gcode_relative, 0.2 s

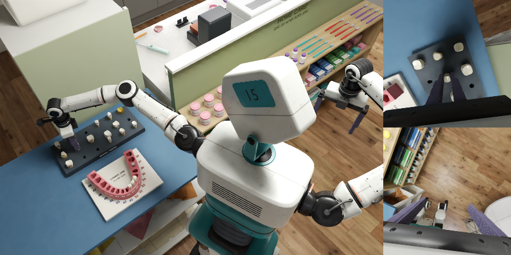R 412 -155 293, 0 0 -100, 0 -100 0, 128. L -87 785 57, 0 0 -100, 56 83 0, 21. Base. Camera -471 -140 1235, 50 35 -79, 54 -84 -4

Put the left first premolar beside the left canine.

T2 G91 G1 X0.0 Y0.0 Z5.8 A0.0 B0.0 C0.0 S0.0
